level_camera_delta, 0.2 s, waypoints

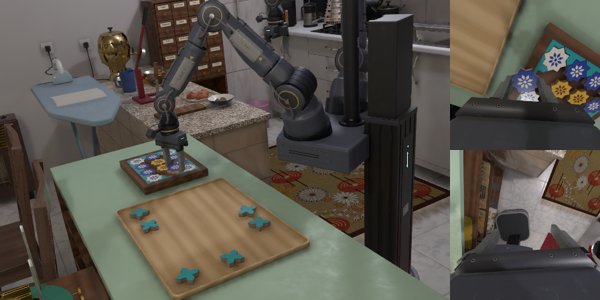R 181 377 1987, 0 100 0, 64 0 77, 110. L -238 622 1489, 0 100 -1, -77 1 64, 56. Base. Camera 694, -4 36 93, 99 11 0

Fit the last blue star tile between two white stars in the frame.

R500500500500500500500 L482504528500500501497 B500500500
